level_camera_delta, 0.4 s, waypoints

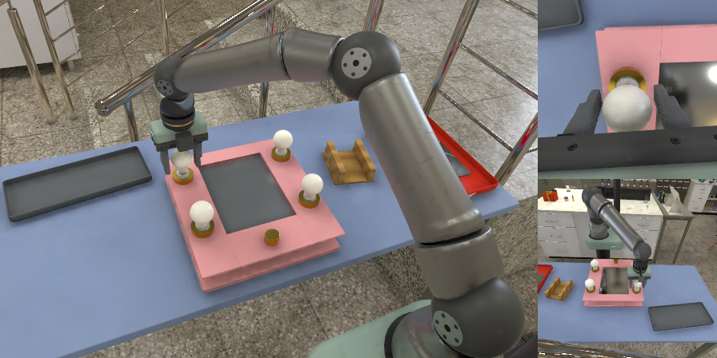R -142 658 681, 0 100 0, 90 0 44, 60. Base. Camera 1626, 6 71 70, 100 -8 0

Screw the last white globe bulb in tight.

R500500500500437500484 B500500500
